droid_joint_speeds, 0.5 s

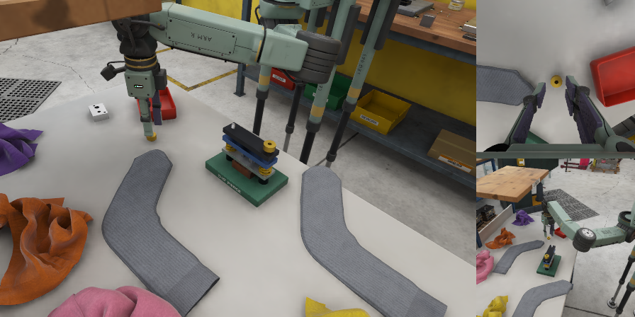R joints -61 101 79 101 77 99 -3, 713 74 51, 0 0 -100, -64 -77 0, 36. Torso joints 539. Base. Camera 959 652 480, -52 -55 -66, -77 64 7

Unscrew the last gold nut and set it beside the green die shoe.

[-0.37, 0.19, -0.20, -0.10, -0.21, 0.17, 1.83, 0.62, -0.002, 0.000, 0.000, 0.000]
